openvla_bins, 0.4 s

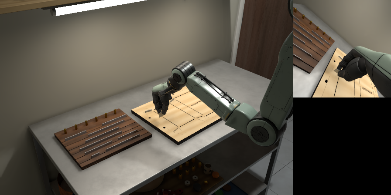R 70 55 1315, 7 83 55, -55 -42 72, 0, tips 19 48 149, 31 64 150, 8 65 149, -14 51 67. Camera 798, -1 -86 -50

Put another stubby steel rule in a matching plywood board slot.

213 114 150 134 146 124 0 128 128 128 128 128 128 128 128 128 128 128 128
